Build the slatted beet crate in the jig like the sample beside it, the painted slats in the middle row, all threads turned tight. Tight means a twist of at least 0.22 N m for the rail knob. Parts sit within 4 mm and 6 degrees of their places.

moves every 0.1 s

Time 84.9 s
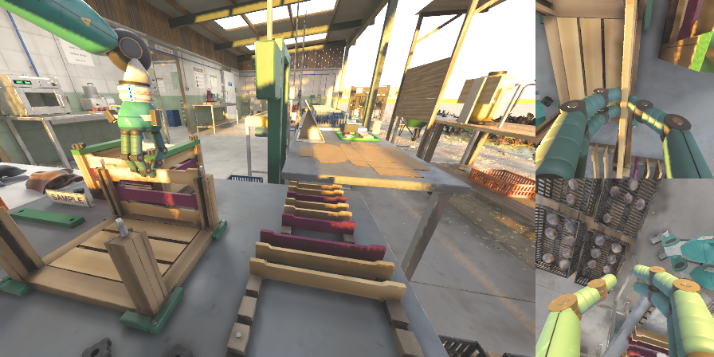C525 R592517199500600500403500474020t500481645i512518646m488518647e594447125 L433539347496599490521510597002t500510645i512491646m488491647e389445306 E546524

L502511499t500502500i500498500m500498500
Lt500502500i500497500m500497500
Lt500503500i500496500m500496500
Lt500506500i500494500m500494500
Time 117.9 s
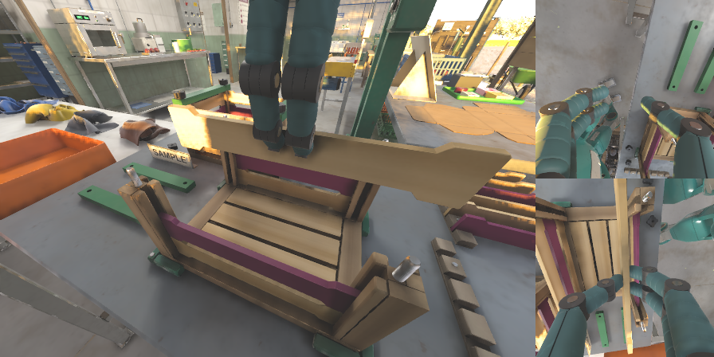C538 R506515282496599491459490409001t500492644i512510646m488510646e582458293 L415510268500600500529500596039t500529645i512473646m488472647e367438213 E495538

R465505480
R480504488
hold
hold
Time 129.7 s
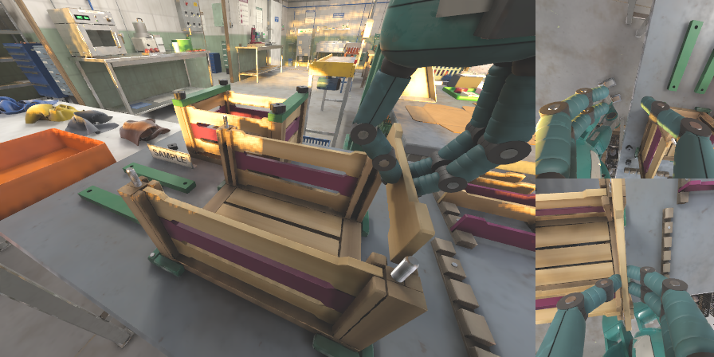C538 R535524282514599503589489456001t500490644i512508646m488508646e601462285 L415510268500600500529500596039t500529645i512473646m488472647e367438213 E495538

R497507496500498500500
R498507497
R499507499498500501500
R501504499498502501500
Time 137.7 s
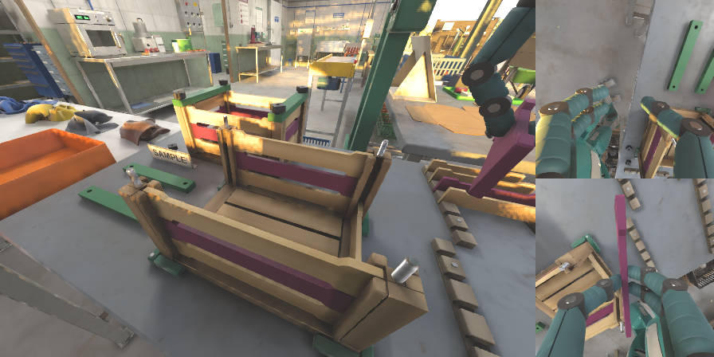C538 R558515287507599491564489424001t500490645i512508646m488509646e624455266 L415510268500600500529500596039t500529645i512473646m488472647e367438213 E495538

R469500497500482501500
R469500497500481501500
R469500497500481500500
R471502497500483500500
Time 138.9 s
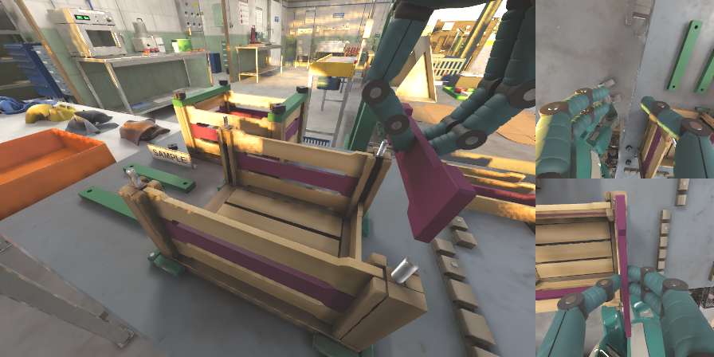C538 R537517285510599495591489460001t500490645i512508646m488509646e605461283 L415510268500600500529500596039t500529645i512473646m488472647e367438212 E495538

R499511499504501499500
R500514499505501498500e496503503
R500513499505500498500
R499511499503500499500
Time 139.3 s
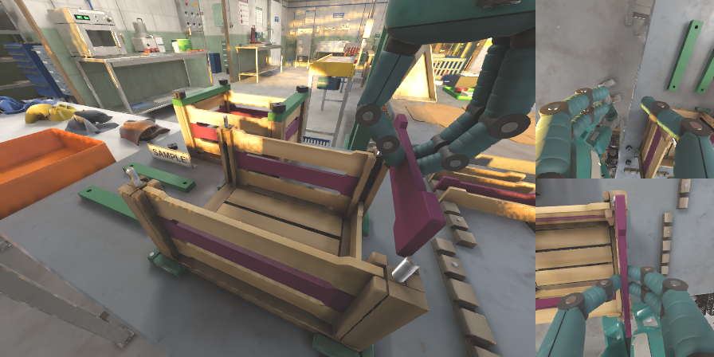C538 R536522285512599502590490458001t500490645i512508646m488509646e603463284 L415510268500600500529500596039t500529645i512473646m488472647e367438213 E495538

R499509499
R499508498500499500500
R498507496500498500500
R498507497
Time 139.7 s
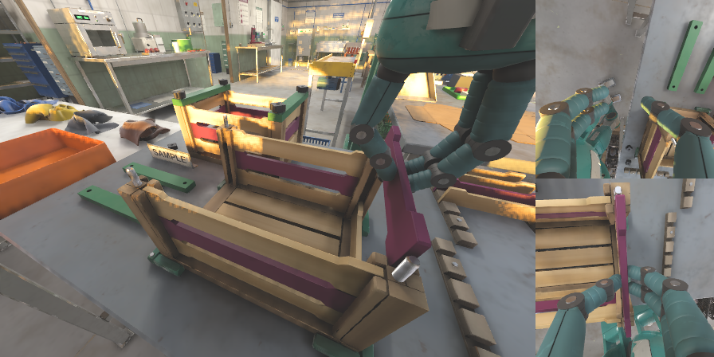C538 R536525284513599503591490459001t500490645i512508646m488509646e602465284 L415510268500600500529500596039t500529645i512473646m488472647e367438212 E495538

R499507499498500500500
R501505498498502501500
R502503498499504501500
R502506500496502502500
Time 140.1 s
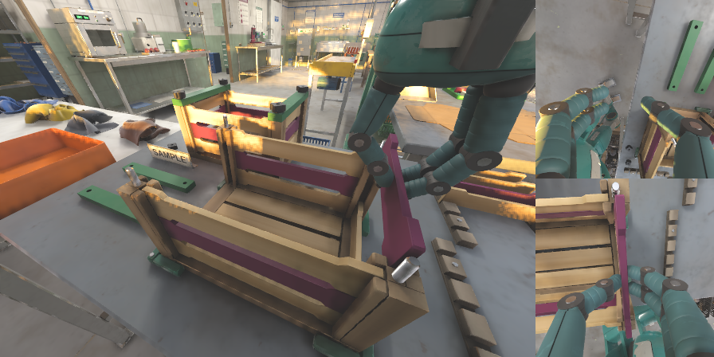C538 R536527284512599501589490456001t500490645i512508646m488509646e603466284 L415510268500600500529500596039t500529645i512473646m488472647e367438212 E495538

R501513503493499503500
R501523502
R500530501
R500533500
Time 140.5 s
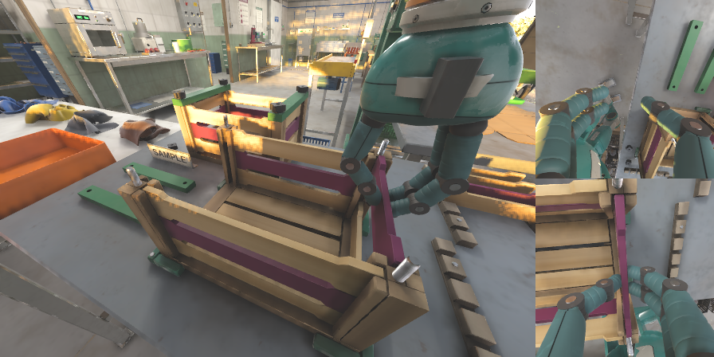C538 R536537285509599495590489458001t500490645i512508646m488509646e605472283 L415510268500600500529500596039t500529645i512473646m488472647e367438212 E495538

R500530500t500522488i500481491m500482491
R500523500t500508497i500493498m500494498
R500516500t500499500i500501500m500501500
R500509500t500498500i500502500m500502500
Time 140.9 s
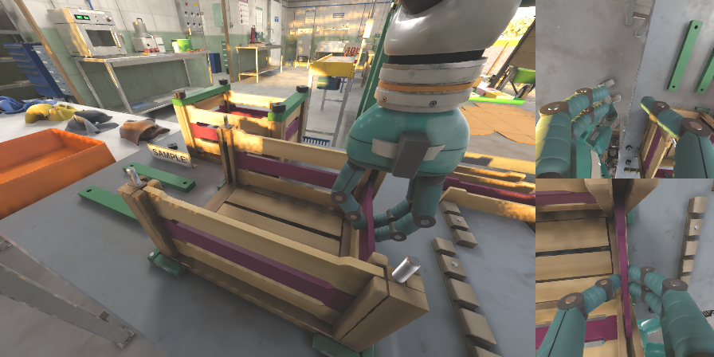C538 R537547285509599495590489458004t500489645i512509647m488510646e604478282 L415510268500600500529500596039t500529645i512473646m488472647e367438212 E495538

Rt500497499i500503499m500503499
Rt500497500i500504500m500504500
Rt500494500i500507500m500505500
Rt500496501i500505500
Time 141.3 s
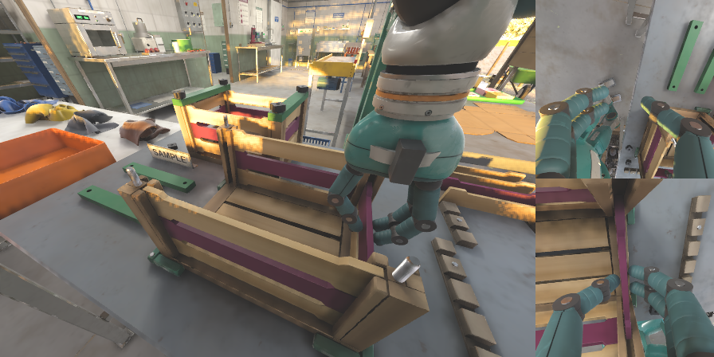C538 R537548285509599495590490458012t500484645i512514647m488514646e604479282 L415510268500600500529500596039t500529645i512473646m488472647e367438212 E495538

R500496500
R502482500m500502501
R508470501500503500500t500499500i500502500m500502501
R526474502500513500500e525476486
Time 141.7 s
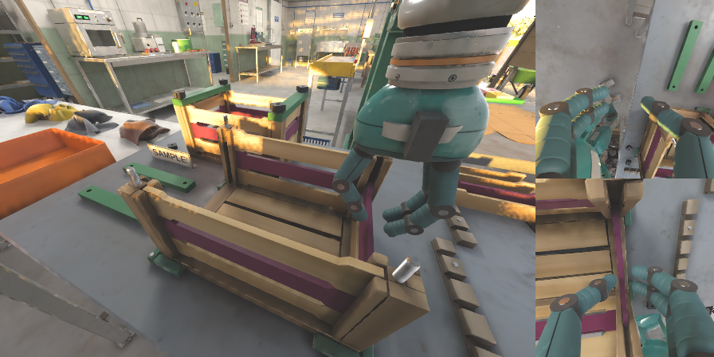C538 R538541285509599495589490456018t500482646i512517647m488517647e606475281 L415510268500600500529500596039t500529645i512473646m488472647e367438212 E495538

R544485503500522500500i500501500m500501500e540477472
R554494504499527500500e545480463
R556499504499528500500e541481459
R556500507500528499500e536480458
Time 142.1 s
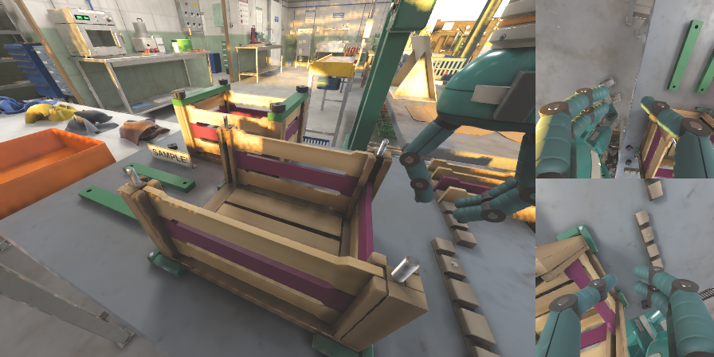C538 R559537286506599492567489426020t500481645i512518647m488518647e624465266 L415510268500600500529500596039t500529645i512473646m488472647e367438213 E495538

R556500510500529499500e529478459
R555501512499529500500
R554500516500529500500
R553501519500529500500
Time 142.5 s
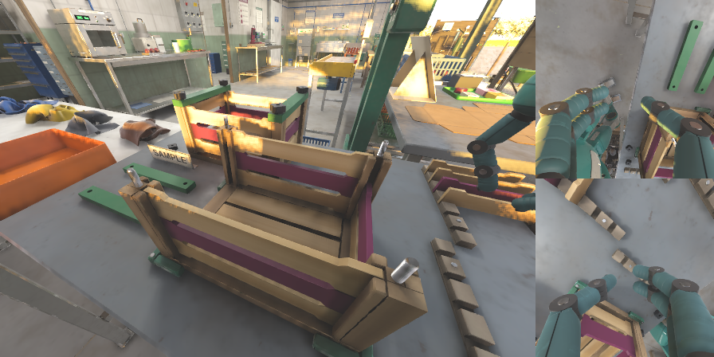C538 R584537291503599490529489405020t500481645i512518647m488518647e634457250 L415511268500600500529500596039t500529645i512473646m488472647e367438213 E495538

R552501523500528500500
R550500526500528499500
R549502527500528499500
R547509527500527499500
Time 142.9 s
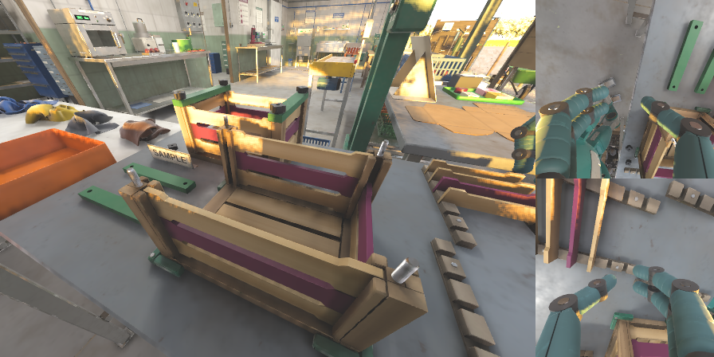C538 R606537301498599489486489402020t500481645i512518647m488518647e637455244 L415511268500600500529500596039t500529645i512473646m488472647e367438213 E495538

R542518524500524500500
R527528516500516500500
R513532507500508499500
R504521503
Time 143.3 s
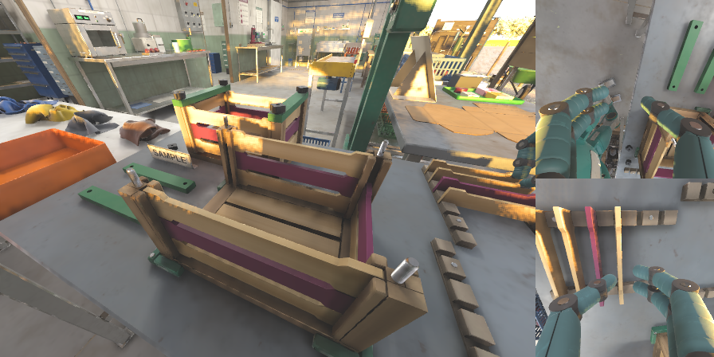C538 R619548308495599489461488409020t500481645i512518647m488518647e636461248 L415511268500600500529500596039t500529645i512473646m488472647e367438212 E495538

hold
hold
R500501499
R500509500500501500500
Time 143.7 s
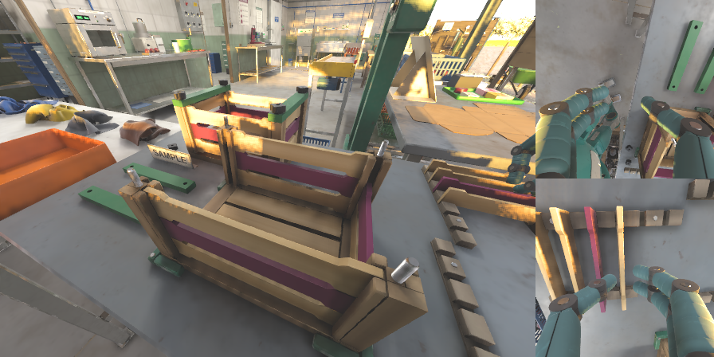C538 R619550308496599490461489409020t500481645i512518647m488518647e636462248 L415510268500600500529500596039t500529645i512473646m488472647e367438212 E495538

R500517500e498505505
R500520500500501500500
R499519500t500504500i500496500m500495500
R499518500t500505500i500495500
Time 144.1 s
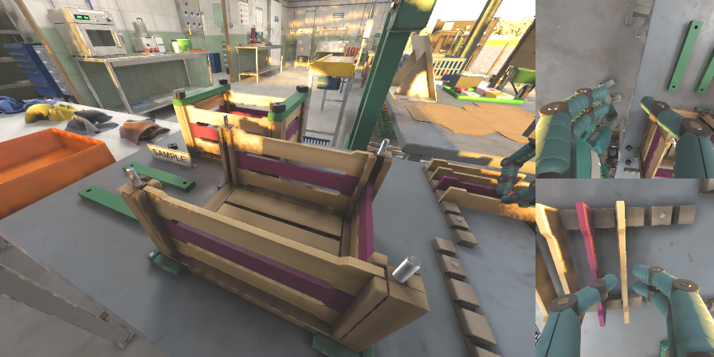C538 R619557308496599490460489409018t500482645i512517647m488517647e635465250 L415510268500600500529500596039t500529645i512473646m488472647e367438212 E495538

R500516499t500505500i500495500m500495500
R500510500t500505500i500495500m500494500
R500503500t500505500i500495500m500494500
Rt500505500i500495500m500494500
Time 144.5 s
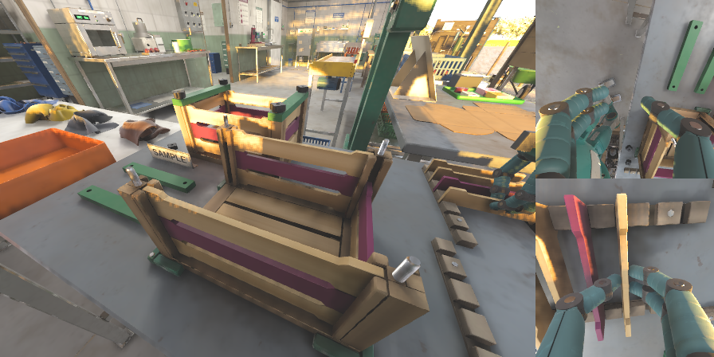C538 R619562308496599490460489409006t500488646i512511647m488511647e634467251 L415510268500600500529500596039t500529645i512473646m488472647e367438212 E495538

Rt500500499i500494500m500499500
Rt500507497i500495498m500494497
Rt500519490i500486493m500485492
R500498500t500530482i500479488m500477488
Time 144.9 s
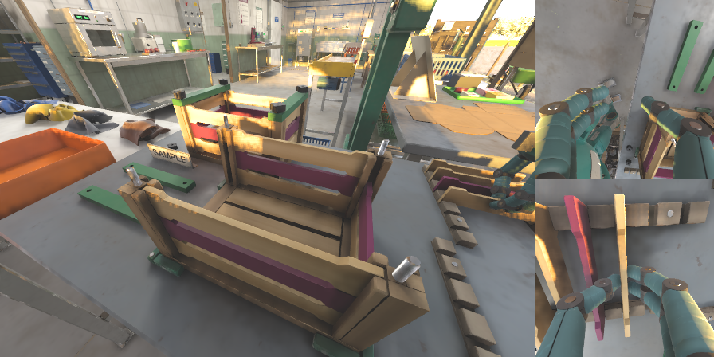C538 R619562308496599490460489409003t500489645i512509647m488509647e634467251 L415510268500600500529500596039t500529645i512473646m488472647e367438212 E495538

R500488500t500531480i500477487m500476487
R500476500t500530481
R500465500
R500458500
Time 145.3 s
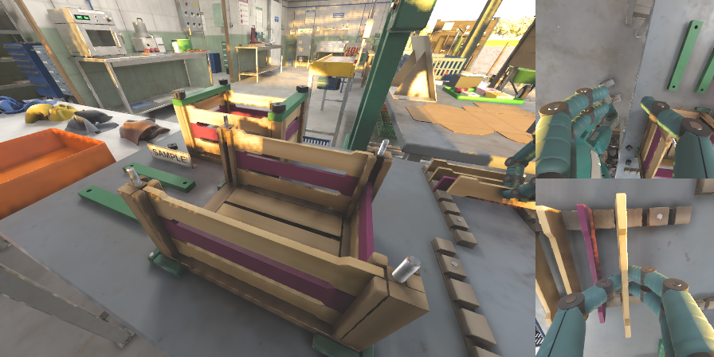C538 R619552308496599490460489409001t500490645i512508646m488508646e635462249 L415510268500600500529500596039t500529645i512473646m488472647e367438212 E495538

R500451501
R499448500
R494447498500497500500
R488449496500493500500
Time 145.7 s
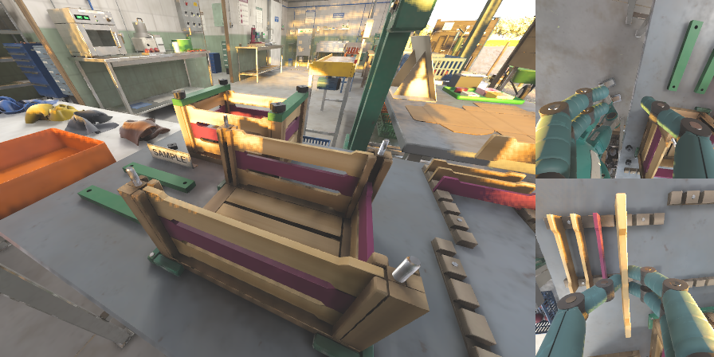C538 R618530308496599491461490408001t500490645i512508646m488508646e636453244 L415510268500600500529500596039t500529645i512473646m488472647e367438213 E495538

R479457494499488500500
R471468492499483500500
R466480490500481500500
R466489490500482501500
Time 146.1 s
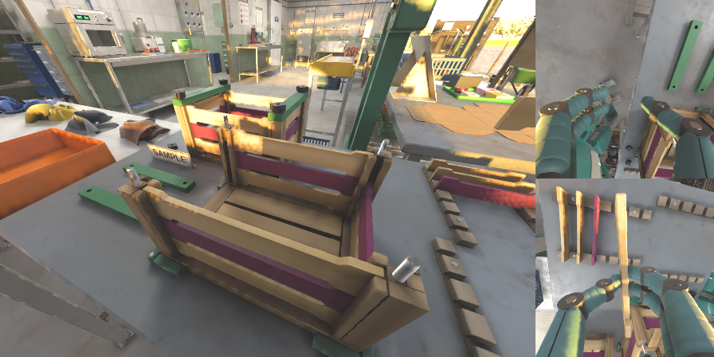C538 R606515305499599490483490402001t500490645i512508646m488508646e636448243 L415510268500600500529500596039t500529645i512473646m488472647e367438213 E495538

R468495490499483501500
R470499491500484500500
R469500491500483500500e495500511
R467500490500482500500
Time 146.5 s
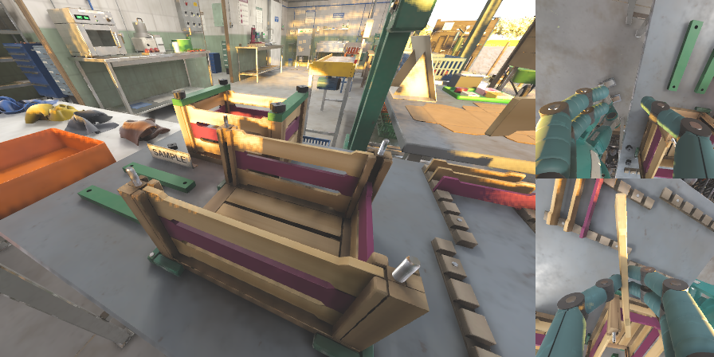C538 R593514301501599489509489401001t500490645i512508646m488508646e635449247 L415510268500600500529500596039t500529645i512473646m488472647e367438212 E495538

R465500490500481501500
R466500489499481501500
R466499489499482500500
R466500490500482500500
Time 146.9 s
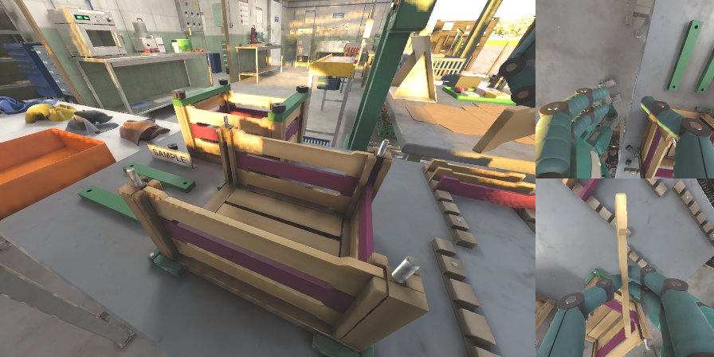C538 R578514296504599489536489408001t500490645i512508646m488508646e631452255 L415510268500600500529500596039t500529645i512473646m488472647e367438213 E495538

R466500490500482501500
R466500489500482500500
R466500489500481500500
R466500490500481500500
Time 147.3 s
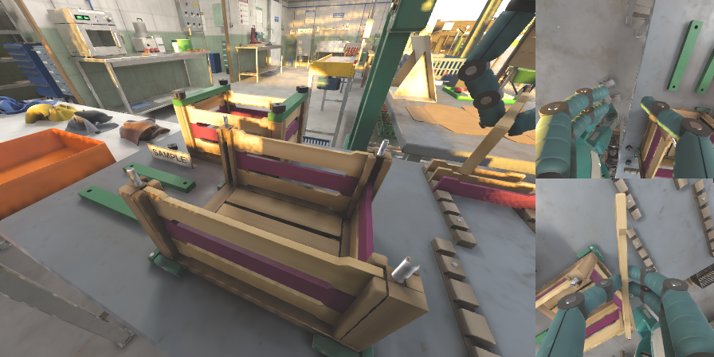C538 R562514292507599491561489422001t500490645i512508646m488508646e625455265 L415510268500600500529500596039t500529645i512473646m488472647e367438213 E495538

R466500490500482500500
R466500489500482501500
R466500489500481501500e474504524
R467500489500482500500
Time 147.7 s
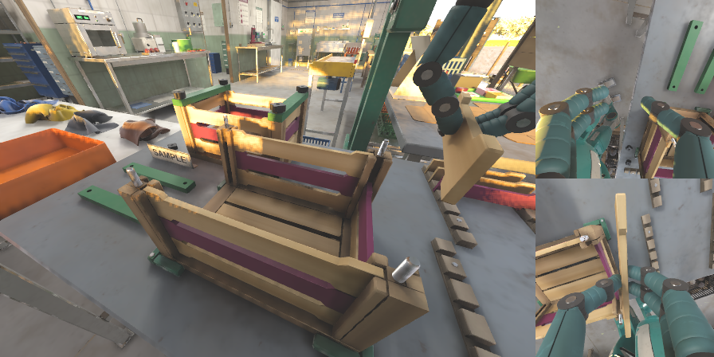C538 R547514288509599494581489442001t500490645i512508646m488508646e614458276 L415510268500600500529500596039t500529645i512473646m488472647e367438213 E495538

R470504490500484500500
R474507492500486500500
R485505495499491500500
hold
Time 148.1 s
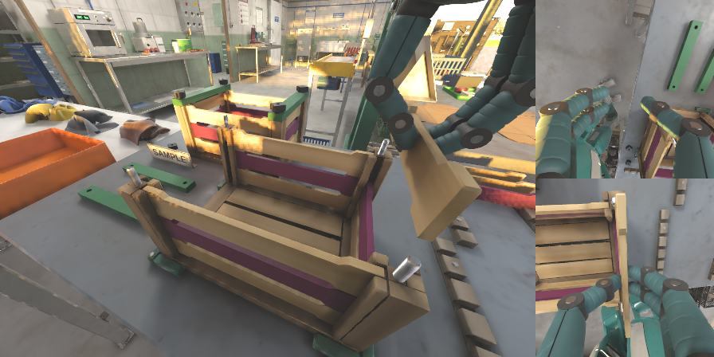C538 R537516285511599495591488459001t500490645i512508646m488508646e604461283 L415510268500600500529500596039t500529645i512473646m488472647e367438212 E495538

hold
hold
hold
Rt500529482i500476486
hold
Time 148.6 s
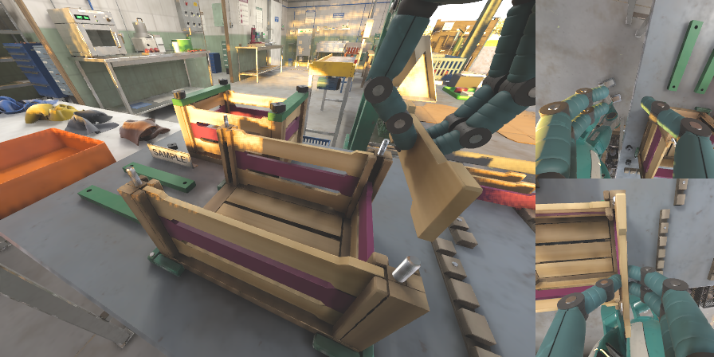C538 R537516285510599495591489460001t500490645i512508646m488508646e605461283 L415510268500600500529500596039t500529645i512473646m488472647e367438212 E495538

hold
R499506500502501500500
R499512499503502499500
R499514498504501498500
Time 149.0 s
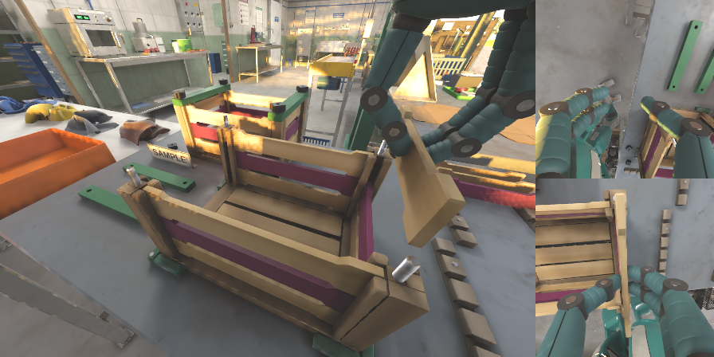C538 R537519285511599497590489458001t500490645i512508646m488508646e604462283 L415510268500600500529500596039t500529645i512473646m488472647e367438213 E495538

R499514499505500498500
R499512500
R500509499
R499508498
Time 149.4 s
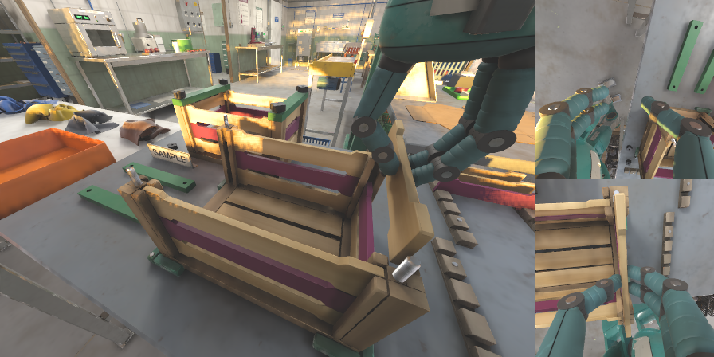C538 R536524284513599501590489457001t500490645i512508646m488508646e603465284 L415510268500600500529500596039t500529645i512473646m488472647e367438212 E495538

R497508496500499500500
R498507498500498500500
R499507498498499501500
R501505497498502501500
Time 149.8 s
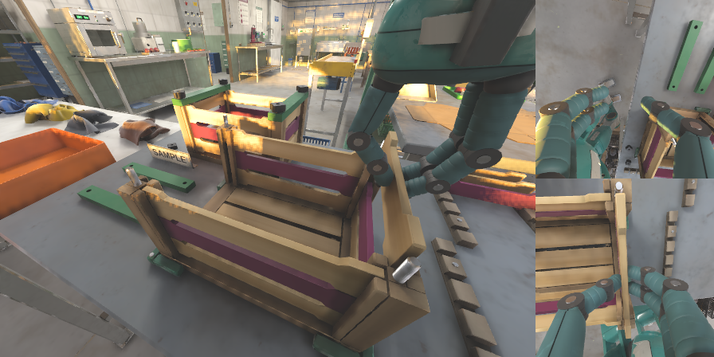C538 R536527284512599501590489459001t500490645i512508646m488508646e603467284 L415510268500600500529500596039t500529645i512473646m488472647e367438212 E495538

R502503497499504501500
R501510499497502501500
R501518502494499502500t500523488i500482491m500481491
R501522502495498502500t500508497i500494498m500493498
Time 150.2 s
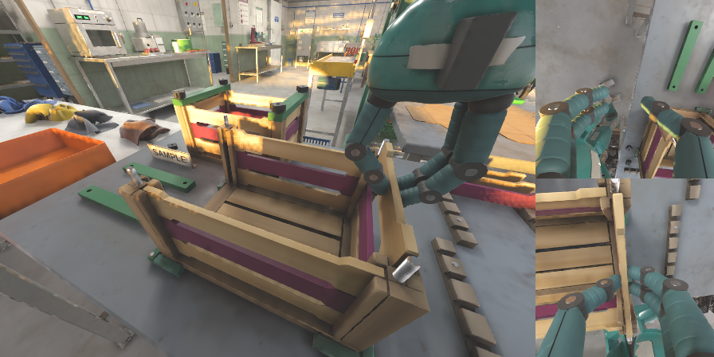C538 R536531284510599496590489457001t500490645i512508646m488509646e604470283 L415510268500600500529500596039t500529645i512473646m488472647e367438213 E495538

R501520501t500499500i500501500m500501500
R500511500t500498500i500502500m500502500
Rt500497499i500503499m500503499
R500501500t500497500i500504500m500504500
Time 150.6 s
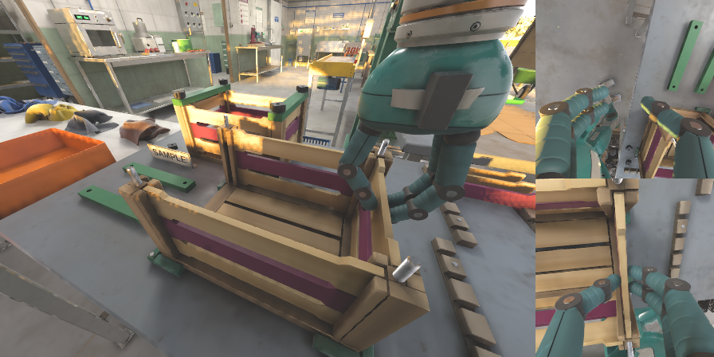C538 R537537285509599494590489458007t500487645i512511646m488511647e605473282 L415510268500600500529500596039t500529645i512473646m488472647e367438212 E495538

Rt500494500i500506500m500506500
Rt500497500
R500497500t500498500
R500485500
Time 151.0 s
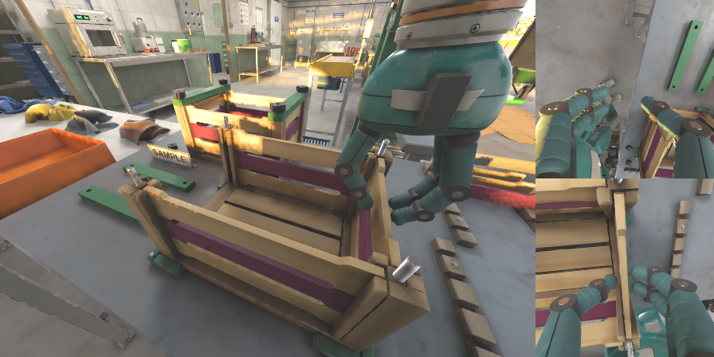C538 R537536285509599494590489458017t500482645i512516646m488516647e605473282 L415510268500600500529500596039t500529645i512473646m488472647e367438212 E495538

R504473502500502500500t500498500i500502500m500502500
R519473510500510500500
R535481518500518500500m500501500e530479479
R544491523500522500500e534482473
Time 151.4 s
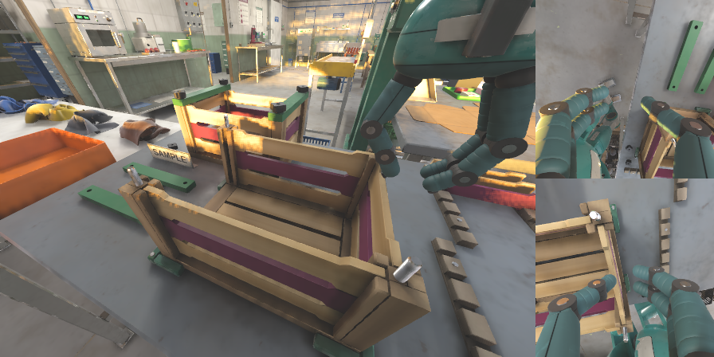C538 R545526289508599493583489446020t500481645i512518646m488518647e612465278 L415510268500600500529500596039t500529645i512473646m488472647e367438212 E495538

R546497525500523500500e531487472
R547501525499524500500e527490473
R547501525500524499500
R548500526500524499500
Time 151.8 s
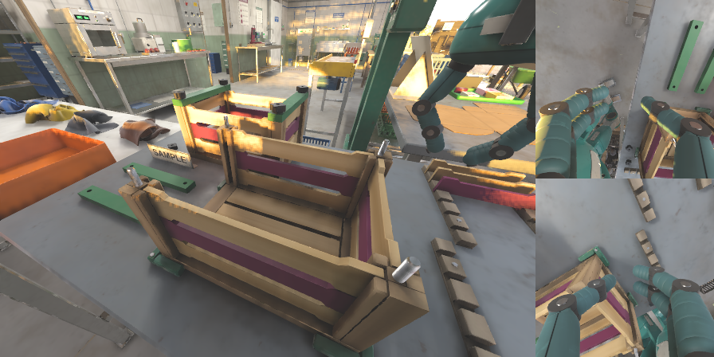C538 R565526299506599490559489420020t500481645i512518646m488518647e624460266 L415510268500600500529500596039t500529645i512473646m488472647e367438212 E495538

R548500526500524500500
R547500525501524500500
R547500524501524499500
R547500525500524499500
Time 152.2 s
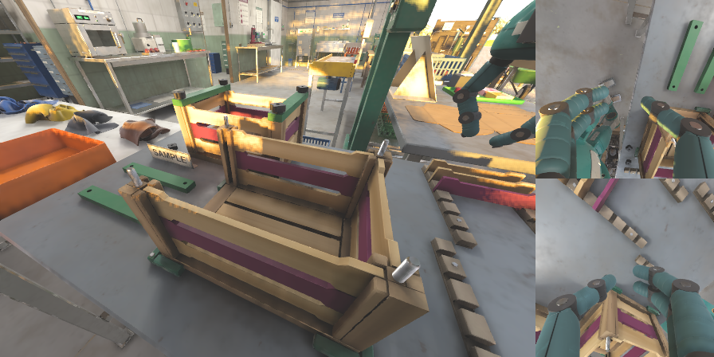C538 R586525309502599489526489404020t500481645i512518646m488518647e630458258 L415510268500600500529500596039t500529645i512473646m488472647e367438212 E495538

R547501525500524500500
R547502525500524500500
R548503525500524499500
R545511524500523499500
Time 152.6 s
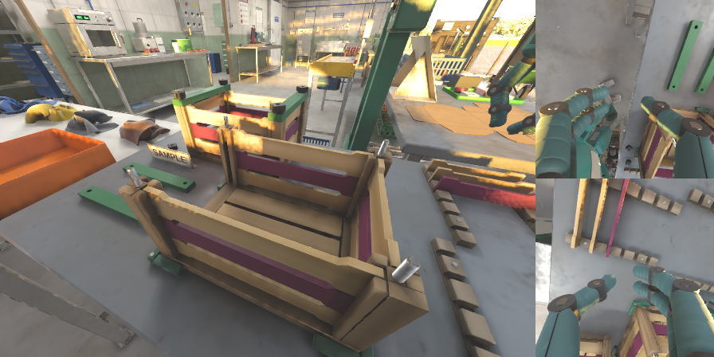C538 R607526320498599489489489401020t500481645i512518646m488518647e631459257 L415510268500600500529500596039t500529645i512473646m488472647e367438212 E495538

R541521522500521499500
R533533517501517499500
R524541512501512499500
R514543507500507499500e492518509
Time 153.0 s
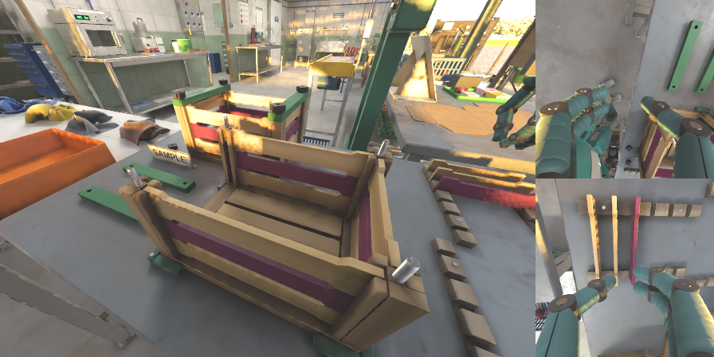C538 R622539327496599490464489408020t500481645i512518646m488518647e628466261 L415510268500600500529500596039t500529645i512473646m488472647e367438212 E495538

R506537504
R501521502501501500500
R500508500
hold
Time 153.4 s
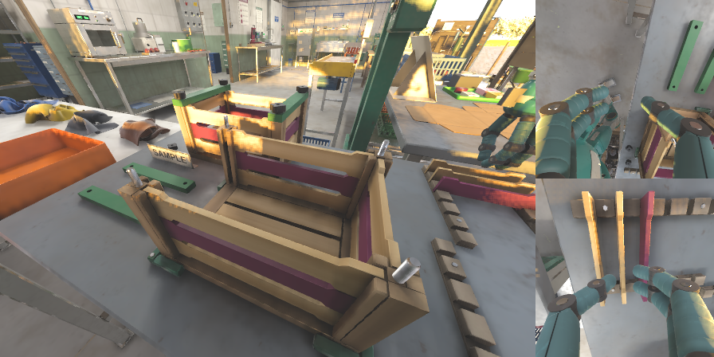C538 R624550328495599490461489409020t500481645i512518646m488518647e626471263 L415510268500600500529500596039t500529645i512473646m488472647e367438212 E495538

hold
R500508499500501500500
R500517498
R500521498500501500500
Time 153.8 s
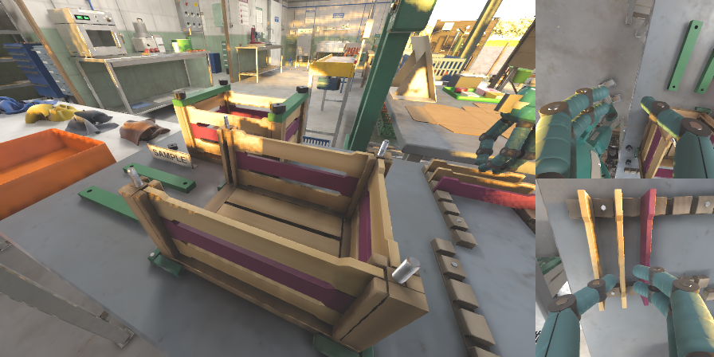C538 R624553328495599490460489409020t500481645i512518646m488518647e626473263 L415510268500600500529500596039t500529645i512473646m488472647e367438213 E495538

R500519500t500503500i500496500m500496500
R500518500t500504500m500495500
R500516500i500495500m500495500
R500509500t500504500i500495500m500495500
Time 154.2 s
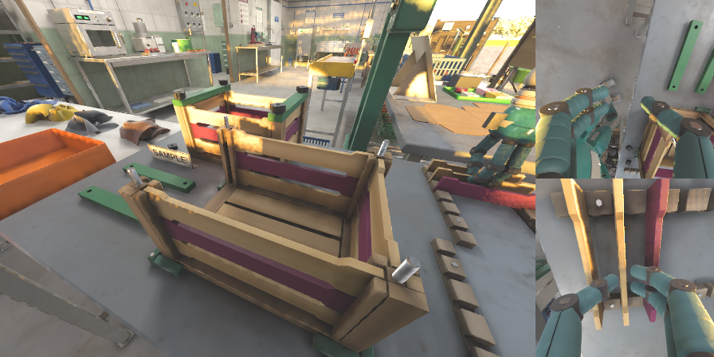C538 R624561328495599490460489409013t500484645i512514646m488514647e624477264 L415510268500600500529500596039t500529645i512473646m488472647e367438213 E495538

R500503500t500504500i500495500m500495500
Rt500504501i500495500m500495500
Rt500504501i500495500m500494500
Rt500499500i500498500m500499500
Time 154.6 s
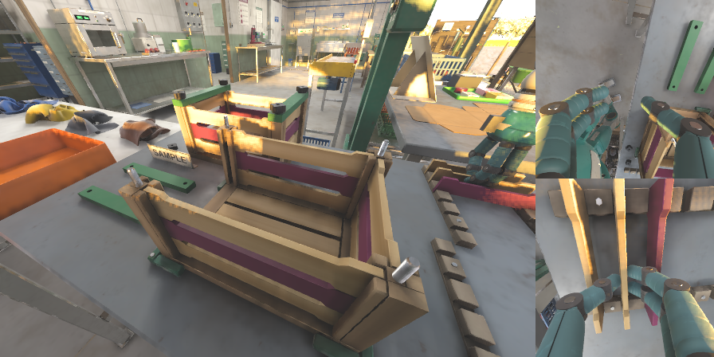C538 R624562328495599490460489409005t500487646i512510647m488510647e624477264 L415510268500600500529500596039t500529645i512473646m488472647e367438212 E495538

Rt500511494i500492496m500491495
R500499500t500523486i500483491m500482490
R500488500t500531480i500477487m500476486
R500474500t500529482m500477488
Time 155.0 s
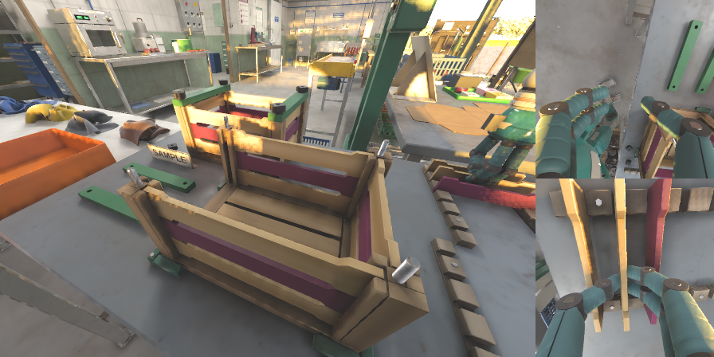C538 R624560328495599490460489409002t500489644i512508646m488508646e625476264 L415510268500600500529500596039t500529645i512473646m488472647e367438212 E495538

R500463500
R498456500
R494451500500498500500
R489448499500496500500
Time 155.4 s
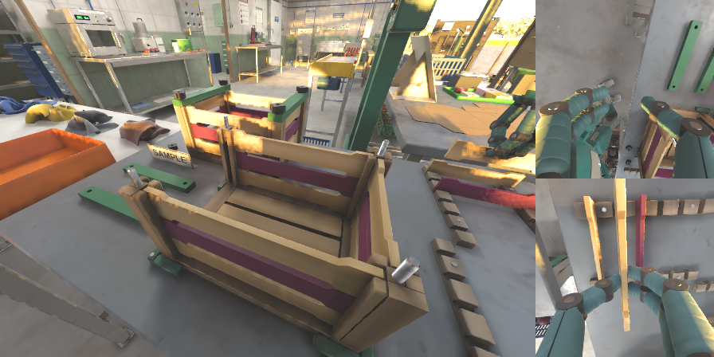C538 R623541328496599491461490409001t500489644i512508646m488508646e628467261 L415510268500600500529500596039t500529645i512473646m488472647e367438212 E495538

R481448497499494500500
R472452496499492500500
R463461495500489500500
R455469493500487500500
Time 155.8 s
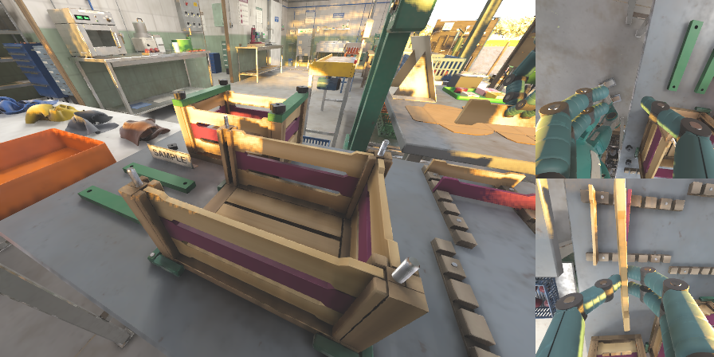C538 R611521326497599490472490405001t500489644i512508646m488508646e629458260 L415510268500600500529500596039t500529645i512473646m488472647e367438213 E495538

R449479492499485500500
R446487493499484500500
R445494493500483500500
R445498492500483501500e485501518
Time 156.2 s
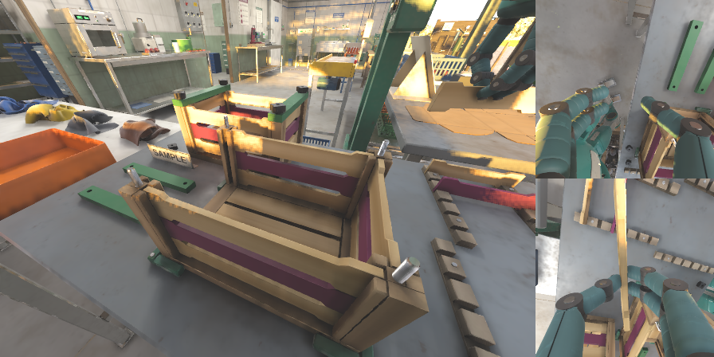C538 R591515324500599489492489401001t500489644i512508646m488508646e624457265 L415510268500600500529500596039t500529645i512473646m488472647e367438213 E495538

R445499492500484501500
R444499492500484500500
R444500492499483500500
R444500492499483501500
